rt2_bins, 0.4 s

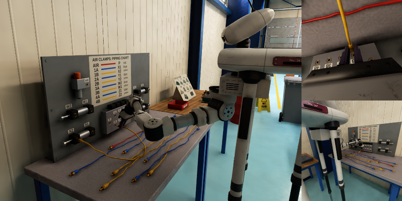R 861 6 938, 49 0 -87, 1 100 1, 14. Base. Camera 63 1070 1443, 46 -85 -24, -88 -48 1

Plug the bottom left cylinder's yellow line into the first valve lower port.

0 129 128 127 128 128 129 254 128 128 128
